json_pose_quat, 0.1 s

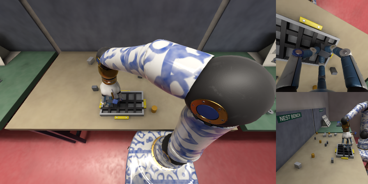R 278 291 947, -13 14 -98, 14 98 12, 17, tips 0 -15 144, 15 8 145, -16 8 145. Base. Head 0 55. Camera 12 151 1416, 57 0 -82, 0 -100 0
{"arm": {"position": [0.278, 0.291, 0.947], "rotation": [0.067, -0.067, -0.993, -0.064], "gripper": 0.017, "thumb": [0.000, -0.015, 0.144], "index": [0.015, 0.008, 0.145], "middle": [-0.016, 0.008, 0.145]}, "base": [0.000, 0.000, 0.000], "head": [0.001, 0.961]}

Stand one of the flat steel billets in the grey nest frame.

{"arm": {"position": [0.264, 0.318, 0.939], "rotation": [0.082, -0.012, -0.994, -0.072], "gripper": 0.002, "thumb": [0.000, -0.009, 0.141], "index": [0.003, 0.003, 0.139], "middle": [-0.003, 0.004, 0.139]}, "head": [-0.002, 0.960]}
